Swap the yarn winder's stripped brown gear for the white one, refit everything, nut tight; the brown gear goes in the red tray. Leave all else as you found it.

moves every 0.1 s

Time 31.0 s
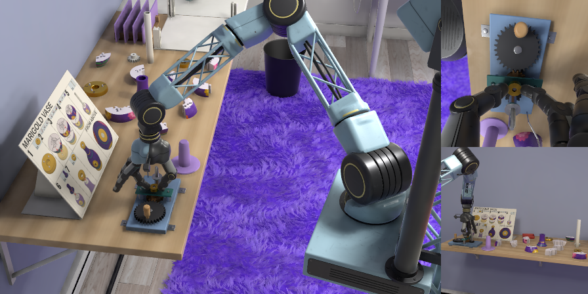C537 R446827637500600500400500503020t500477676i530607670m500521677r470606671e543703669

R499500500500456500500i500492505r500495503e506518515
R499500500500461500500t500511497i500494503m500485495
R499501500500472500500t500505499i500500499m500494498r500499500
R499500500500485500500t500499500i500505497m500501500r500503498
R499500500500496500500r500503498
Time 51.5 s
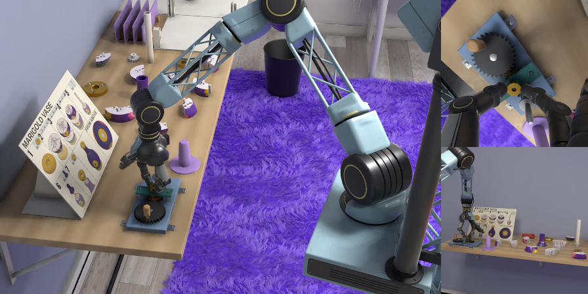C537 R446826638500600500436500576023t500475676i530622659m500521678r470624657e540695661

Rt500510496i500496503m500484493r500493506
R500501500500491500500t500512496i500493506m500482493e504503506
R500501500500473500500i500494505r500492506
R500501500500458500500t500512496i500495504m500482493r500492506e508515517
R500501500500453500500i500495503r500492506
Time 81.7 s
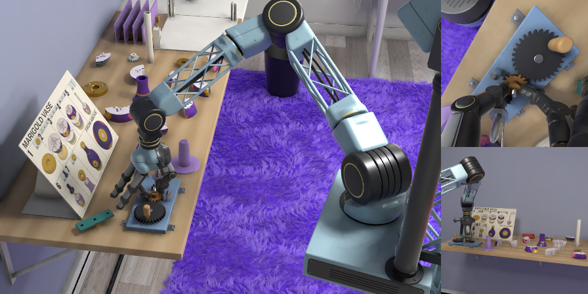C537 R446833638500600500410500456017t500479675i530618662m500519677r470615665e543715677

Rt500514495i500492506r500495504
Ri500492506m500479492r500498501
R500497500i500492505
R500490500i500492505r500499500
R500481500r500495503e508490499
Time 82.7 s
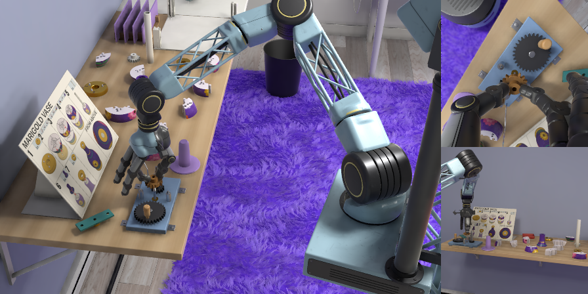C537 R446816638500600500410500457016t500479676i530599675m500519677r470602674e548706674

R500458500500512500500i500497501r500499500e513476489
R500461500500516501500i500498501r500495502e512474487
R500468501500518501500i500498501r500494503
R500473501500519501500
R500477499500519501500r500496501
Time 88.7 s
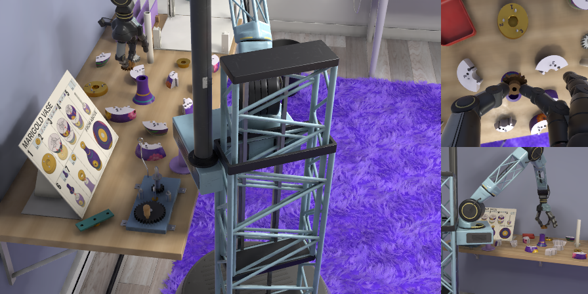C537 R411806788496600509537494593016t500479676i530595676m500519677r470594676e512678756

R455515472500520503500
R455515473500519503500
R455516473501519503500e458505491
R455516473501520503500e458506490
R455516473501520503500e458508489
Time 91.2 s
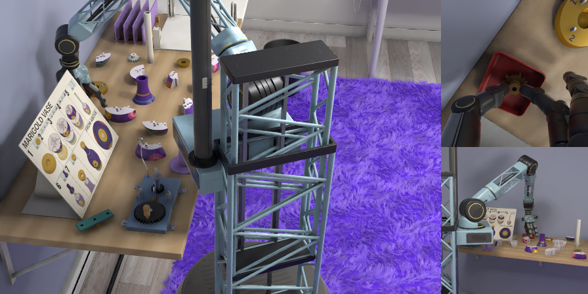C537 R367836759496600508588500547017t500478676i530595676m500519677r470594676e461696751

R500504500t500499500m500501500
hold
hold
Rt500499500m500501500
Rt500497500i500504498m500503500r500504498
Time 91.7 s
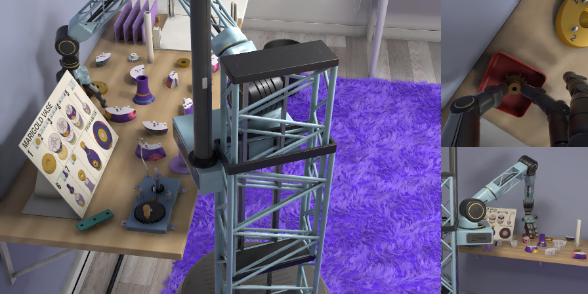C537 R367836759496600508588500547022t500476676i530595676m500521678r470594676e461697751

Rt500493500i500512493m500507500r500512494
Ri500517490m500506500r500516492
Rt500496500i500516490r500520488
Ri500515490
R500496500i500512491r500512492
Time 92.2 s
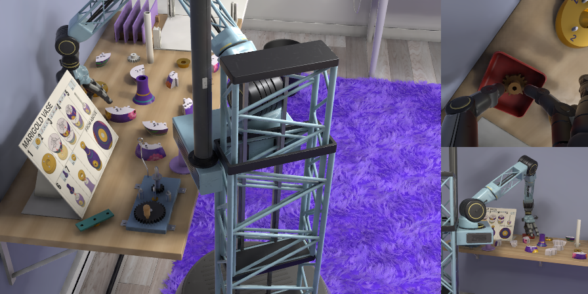C537 R367836759496600508588500547034t500470676i530615664m500527678r470616664e461697751

R501489500i500509493r500508494
R501481500r500506495
R503478500
R510475502500498500500e518483497
R523474504500495499500e527479499
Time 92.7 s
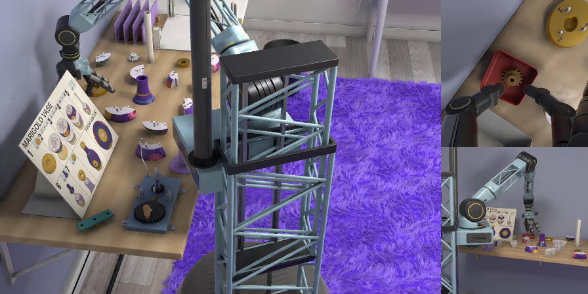C537 R369825759496600508587500549034t500470676i530624657m500528678r470624657e465691749

R533475513501489498500e534479503
R539478525501483496500e537484508
R538483537501478494500e537492514
R535487545500475494500
R532492548500473493500
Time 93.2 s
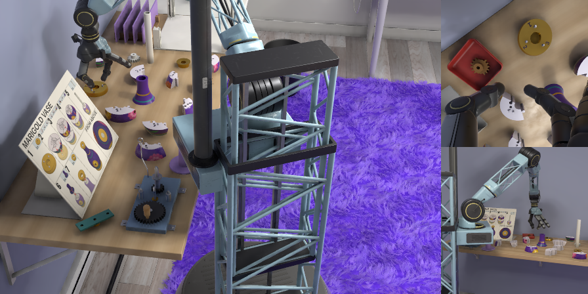C537 R388815775500600509565493575034t500470676i530624657m500528678r470625657e483685754

R529494551500473493500
R526497551500473493500e523512521
R524498553500473493500e522515523
R523500554500473493500e519518522
R521501555500473493500e515519521
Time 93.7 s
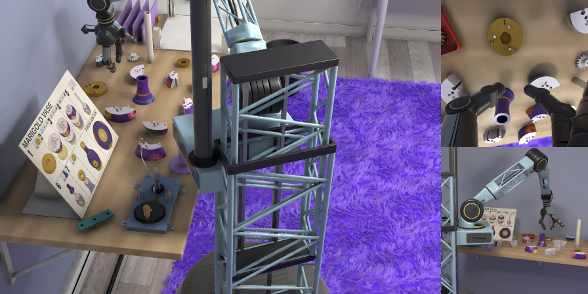C537 R401813802507599511522488597034t500470676i530624657m500528678r470625657e494692765

R519503555499473493500e512521520
R516503556499473493500e508522520
R515504556499473493500e505525519
R512505556499473493500e501527518
R510506557498474493500e496530518
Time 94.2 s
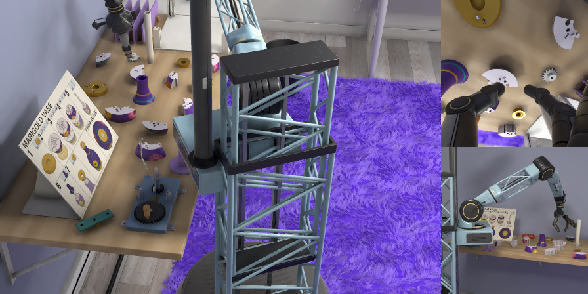C537 R409815830513598513473491596034t500470676i530624657m500528678r470625657e498705776

R506507558498474493500e490533518
R499509557498475493500e483536515
R491510554498478493500e473540511
R485510543499483495500e469536507
R483509528500490497500e473527502
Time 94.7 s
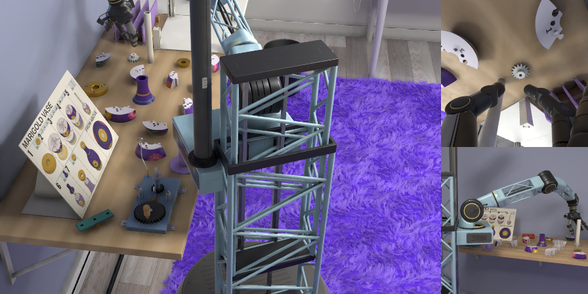C537 R407819856519597513440501580034t500470676i530624657m500528678r470625657e489725784

R487505513
R492502504502499500500
R497501501
hold
hold
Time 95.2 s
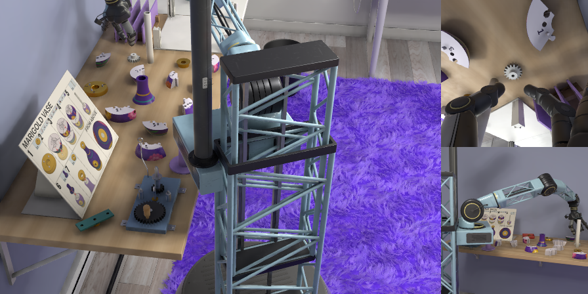C537 R404819858519597515439500579034t500470676i530624657m500528678r470625657e484729783

hold
hold
R503508500500502500500
R505517501500503500500
R507526502500503500500
R507529503500502500500
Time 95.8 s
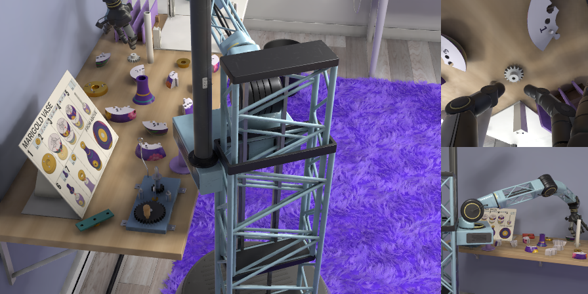C537 R405825859519597514441500581034t500470676i530624657m500528678r470625657e484731784

R508530504
R507528504t500502500m500499500e504513506
R505522503t500506500m500495500
R503515502t500509500m500492500
R502508501t500506500m500490500
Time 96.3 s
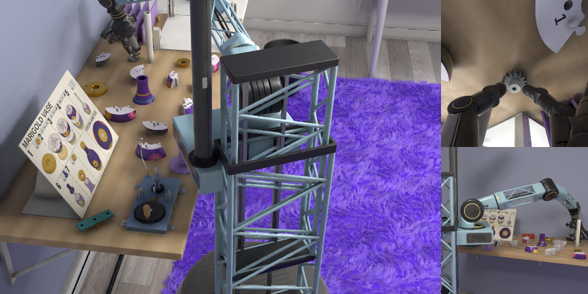C537 R408837860520597514442500581025t500475676i530624657m500523678r470625657e485737787

Rt500506500m500495500
Rt500502499m500499499
Rt500506498i500499501m500492497r500497503
Ri500497503m500491497r500494505
Rt500507498i500495504r500493506
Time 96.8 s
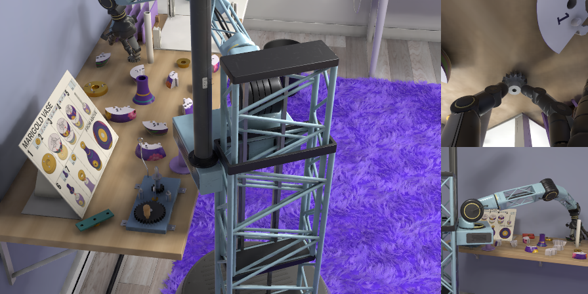C537 R408837860519597514442500581022t500477676i530622659m500522678r470621661e485737787

Rt500506498m500492498
Ri500497503r500496503
Ri500495504m500492497
R499498499
R498491499i500498501r500498501
R496481497i500499500m500493498r500498501
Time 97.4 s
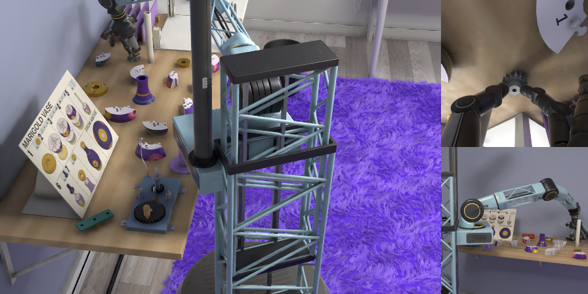C537 R408836860519597514442500581018t500478676i530615665m500520677r470615665e485736786

R495472494t500506498i500498501m500492498r500498502
R494463489i500496503m500491497r500497502e502477493
R495455485t500508497i500495503m500489496r500496503e504472492
R498450481i500495503m500488496e508466489
R501449478t500509497i500496503m500487496r500496503e510462487
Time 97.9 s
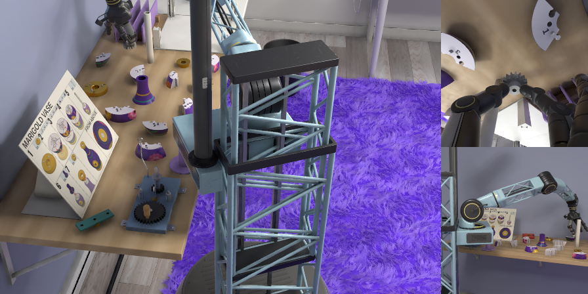C537 R406816854519597515442499581017t500479676i530609668m500519677r470611668e487724783

R505451475500499499500t500510497i500496503m500486495r500496502e515461486
R510452474e519460486
R517455472499498500500t500511496i500495502m500484494r500497502
R523458471499498500500t500512495i500496502m500482493r500495503
R529463470499498500500t500513495i500495502m500481493r500494503
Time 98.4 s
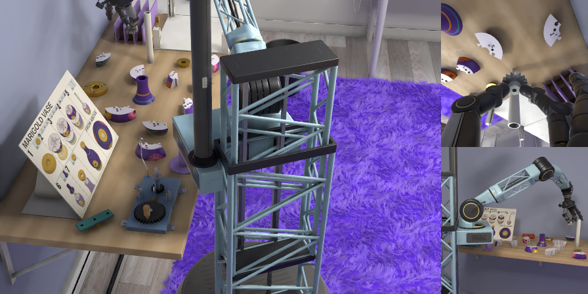C537 R412793841519597516439499579017t500479676i530603672m500519677r470605671e498703775

R534468469499498499500i500496502m500480492e537460479
R539473469499497499500t500514495i500495503m500479492r500495502e541463478
R544479471499497499500i500496502r500495502e543464475
R547485472499497500500i500496502r500496502e543466473
R550491474499497500500e543469472
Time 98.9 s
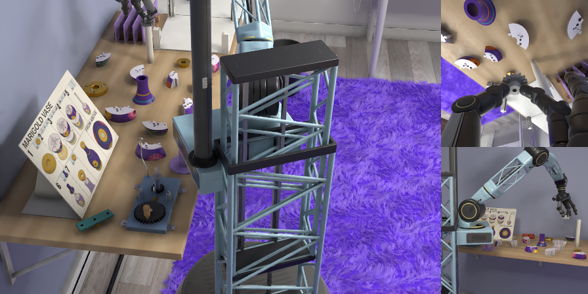C537 R431779826518597518435498576016t500480675i530597675m500519678r470597675e519684763

R553498478499497499500e542473472
R554504481499497499500e540476473
R554510486499497500500e538481475
R554516492499497500500e536487479
R550523500e531495487
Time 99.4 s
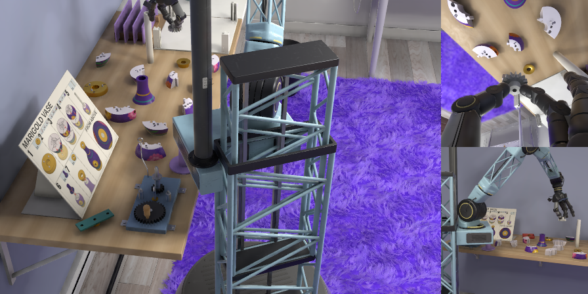C537 R458782817518597519431498572016t500480676i530596676m500519678r470596676e538673750

R544529509499498499500e525502497
R533528513e518506504
R521522513e511507507
R509513509
R504506505
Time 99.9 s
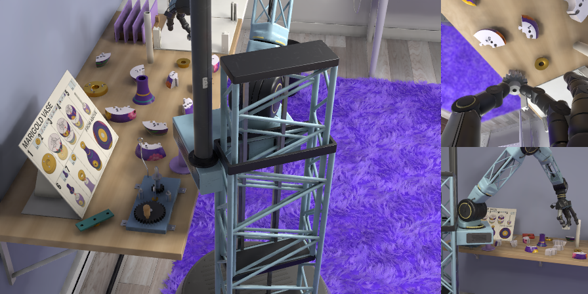C537 R473793822518597518429500571016t500480676i530596676m500519678r470596676e547676751

hold
hold
hold
hold
B496500505
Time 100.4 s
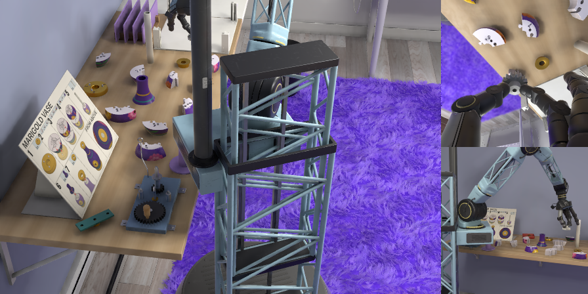C537 R473793823518597519429500571016t500480676i530596676m500519678r470596676e547676751

B488500513
B478500523
R499500498 B469499533
B460498543
R498500499 B453498551
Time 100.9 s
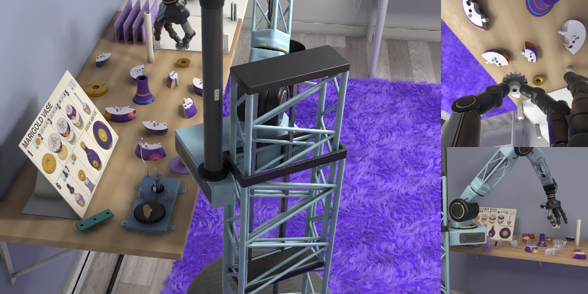C537 R460793802516597520422500563016t500480676i530596676m500519678r470596676e542676742

R499500498 B445497556
B439497564
B434496570
R500500499t500513495i500499501m500478491r500499501 B430495574
B427495578
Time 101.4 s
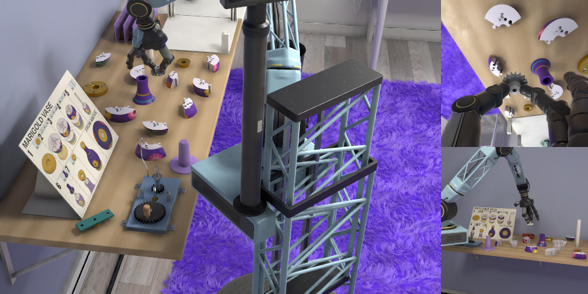C537 R441793753511597524410500543016t500480676i530595676m500519678r470596676e535676714

B425495579
R500500500500499501500 B424494580
R500501500 B424494580
B427495576
B430495572
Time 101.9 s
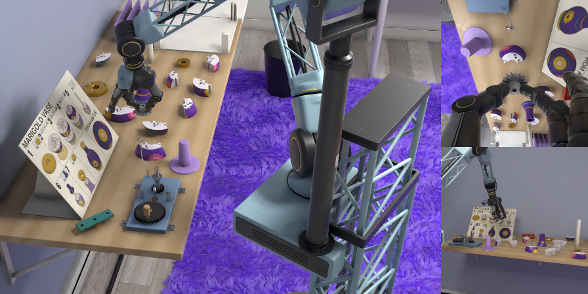C537 R435793691503597526401499515016t500480676i530595677m500519678r470595677e536676680

B434496569
B439496564
B446497557
B453497550
R500501502 B461498540
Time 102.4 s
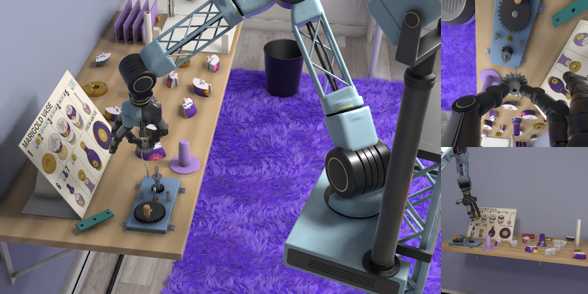C537 R442793645498597526400499494016t500480676i530595677m500519678r470595677e544676654

B470498531
R500502502500501500500 B479499521
B489499511
R500502502
R500501502
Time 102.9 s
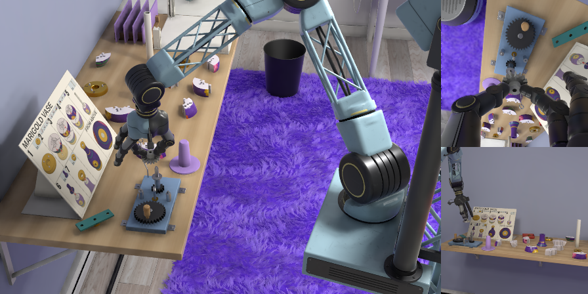C537 R446793636497597526400499491016t500480676i530595677m500519678r470595677e548676646

hold
hold
hold
hold
hold
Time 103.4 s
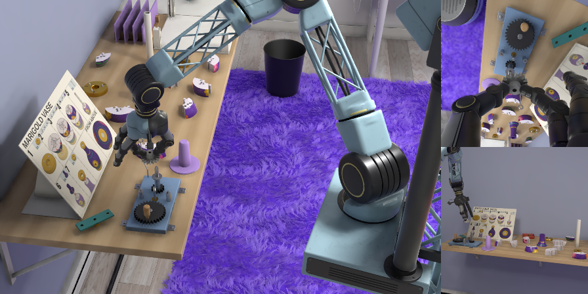C537 R446793635496597526400499490016t500480676i530595677m500519678r470595677e548676646

R500502500 B500500500
R501506500499500500500
R501519500499501500500
R501533501498501500500
R501545501498501500500e486517513
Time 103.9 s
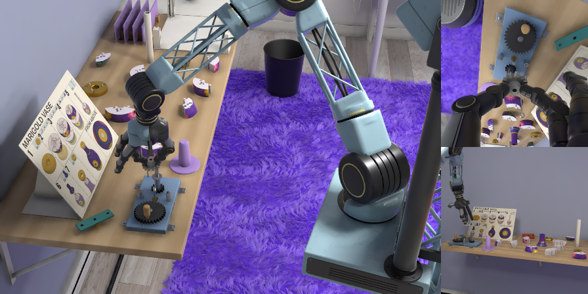C537 R446802635497597524400499491016t500480676i530595677m500519678r470595677e545678648

R502548501498501501500e486519514
R502542500e487517511
R501533499
R500522499
R501515500
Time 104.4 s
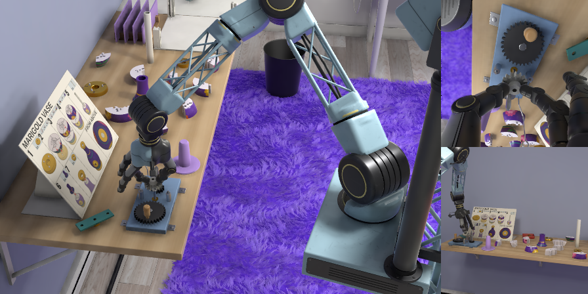C537 R446819635497597523400498492016t500480676i530595677m500519678r470595677e538686653

R500507500
hold
R500501500
hold
hold
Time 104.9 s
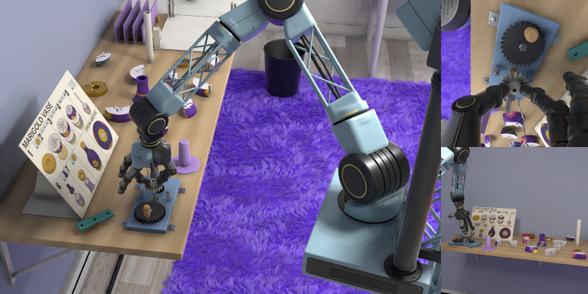C537 R446820635496597523400498492016t500480676i530595677m500519678r470595677e537687653

R500501501
R501502503500501499500
R501505503
R500507502
R500508500500498500500
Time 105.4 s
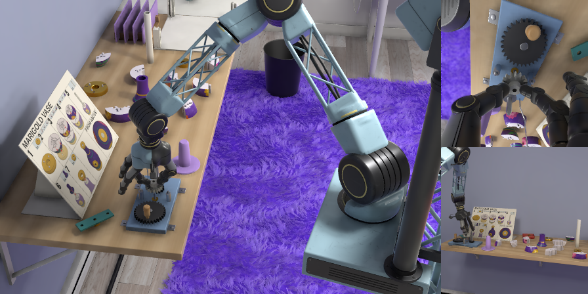C537 R446822636497597523400499493016t500480676i530595677m500519678r470595677e537688654

R501507500500495500500
R502507500500489500500e505503507
R501506501500484500500
R501505501500481500500
R501504500500481500500
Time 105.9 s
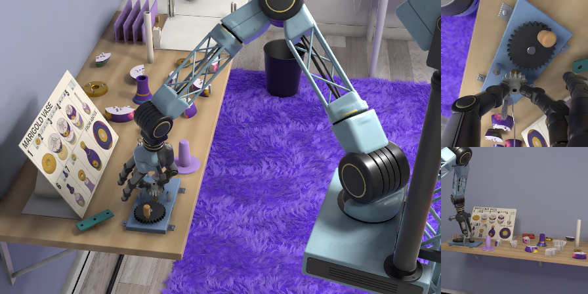C537 R447824636492597522405499469016t500480676i530595677m500519678r470595677e538690657

R502504500500484500500
R501504501500488501500e508502508
R501503500500493501500e506501506
R501502499500497500500
R500501500
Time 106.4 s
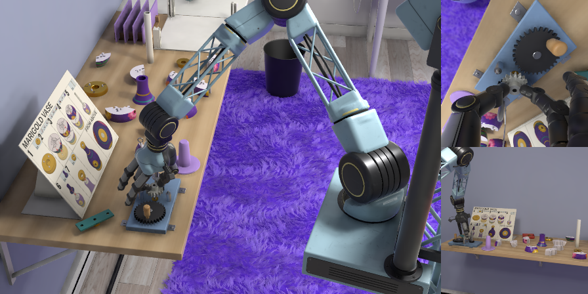C537 R447825636489597520411499455016t500480676i530595677m500519678r470595677e541691660

R500501500
hold
R500504500499500500500
R500510500498500499500
R500515500
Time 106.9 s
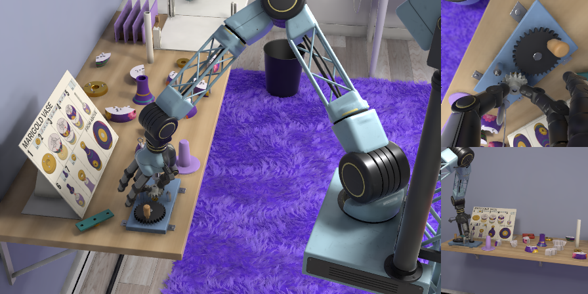C537 R447828637489598519410499456016t500480675i530595677m500519678r470595677e540692661

R500514500
R500512500
R501511500
R500509500
hold
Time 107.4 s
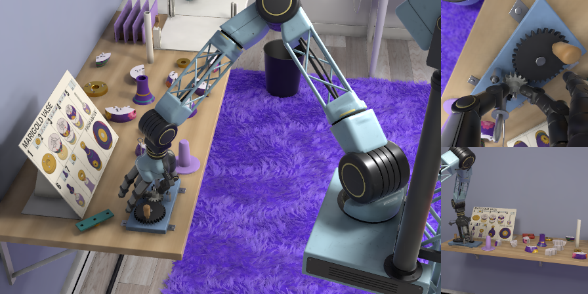C537 R447832637490598519410499455016t500480676i530595677m500519677r470595677e537695661

hold
Rt500510497m500483493
Rt500503499m500494498
Rt500499500m500501500
R501501500
Rt500499500
Rm500501500
Rt500497500m500502500
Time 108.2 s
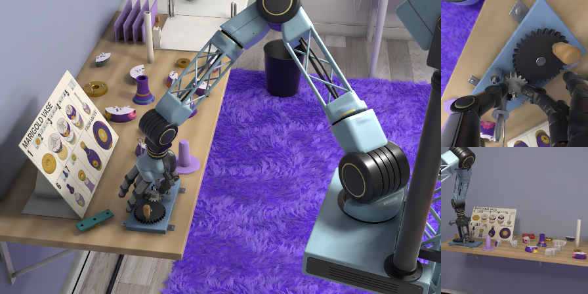C537 R447832637490598519410499455021t500477676i530595677m500522678r470595677e538695661

Rt500493500i500510495m500506500r500510495
Ri500517491m500506500r500517491
Ri500517490m500504500r500517490
Ri500514490m500501500r500514490
R500499500t500498500i500511492m500501500r500511492
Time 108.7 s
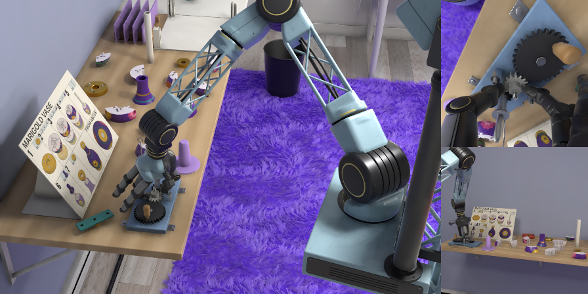C537 R447832637490598519410499455033t500471676i530615665m500528678r470615665e538695661

R500495500t500495500i500511491m500505500r500511491
R500489500t500491500m500508500
R500482500t500489500m500510500e512491498
R499477500t500488500m500511500e514489497
R500475500t500488500i500501499m500511500r500501499e514487496
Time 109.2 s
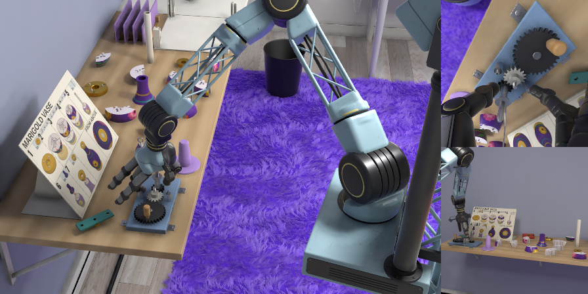C537 R447824637489598519411499455058t500458676i530624657m500540678r470624657e541692661

R497475499t500488500m500512500e511487495
R490480495499499499500t500488500m500512500
R480486491498498498500t500488500m500512500
R469494485496497497500t500488500m500511500
R462501481495496496500t500488500m500511500
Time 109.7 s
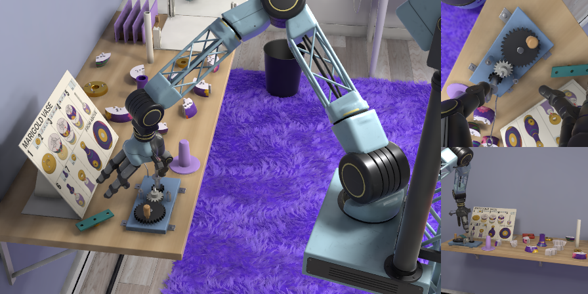C537 R440816633491598516412499453090t500443676i530625657m500556678r470625657e540691659

R459508480495495496500t500488500m500511500e465529502
R459512480496495497500t500488500m500511500e464531500
R460514480496495498500t500489500m500510500e465531498
R461515480496495498500e466531495
R462517481496495498500t500496499
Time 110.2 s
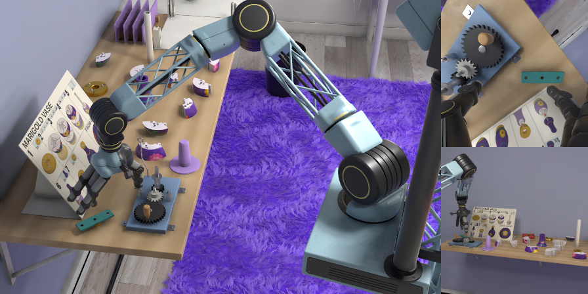C537 R418822622497600506417501445122t500427677i530625657m500572679r470625657e521707659

R463519482496496498500
R466520483496496498500
R471519486496497499500t500499500
R481516491498498499500
R490511495499499500500
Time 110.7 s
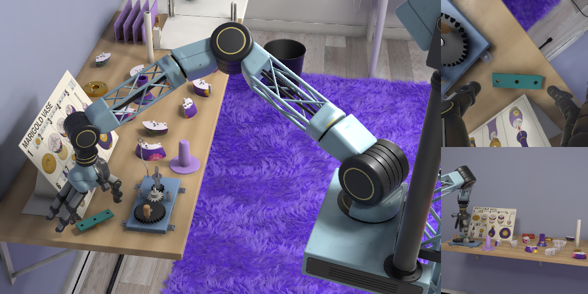C537 R404830615501600500420501441124t500425676i530625657m500573678r470625657e506722654

hold
R500502500
hold
hold
R500507500e500504503
